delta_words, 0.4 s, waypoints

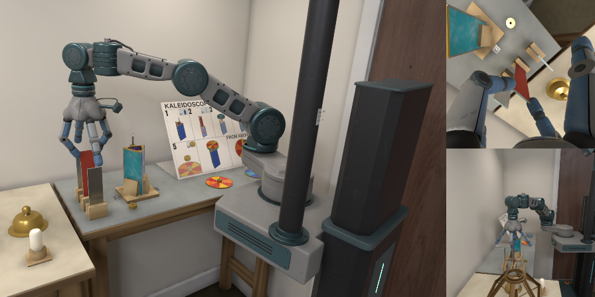R -366 336 898, 0 100 0, -81 0 -59, 33, tips 0 -24 157, 106 0 152, 0 28 157, -106 0 152. Base. Camera 518, 2 32 95, 100 -7 0

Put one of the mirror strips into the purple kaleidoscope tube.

R right 17 up 54 away 15 cw 9 close 14t500516493i497500502m500473486r508500504 B500500500
